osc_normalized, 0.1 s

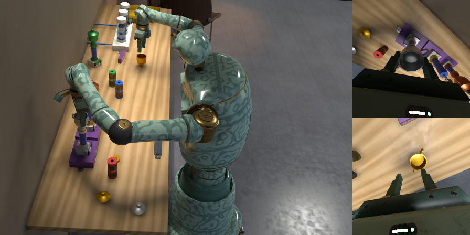R 380 -600 136, 0 0 -100, -31 -95 -1, 50. L 576 139 216, 0 1 -100, 36 -93 -1, 56. Base. Camera 288 1364 1259, -6 -77 -63, -100 0 9

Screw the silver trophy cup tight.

[0.000, 0.000, 0.000, 0.000, 0.000, 0.000, 0.10, 0.000, 0.000, 0.000, -0.005, 0.005, -0.326, 0.16, 0.000, 0.000, 0.000]
